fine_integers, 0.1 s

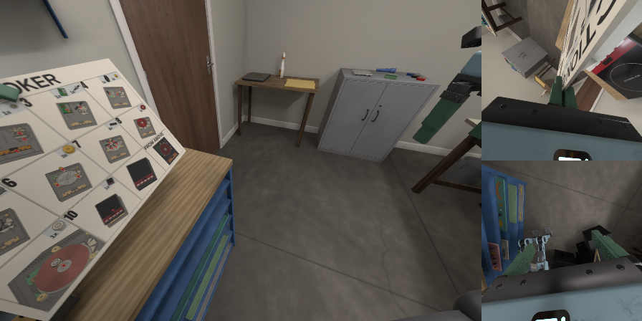R 402 -420 1155, 0 0 -100, 0 -100 0, 110. L 506 321 1220, 44 -58 -69, 30 82 -49, 3. Base. Camera 204 -11 1304, 75 -10 -65, -13 -99 0
40240,-42007,115475,31415,-8,0,11000,50581,32056,121972,2193,24764,-7862,281,0,0,0

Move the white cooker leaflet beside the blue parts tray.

40203,-42005,115476,31416,-11,9,11000,50535,32054,122053,2182,24742,-7927,14,-360,265,1049
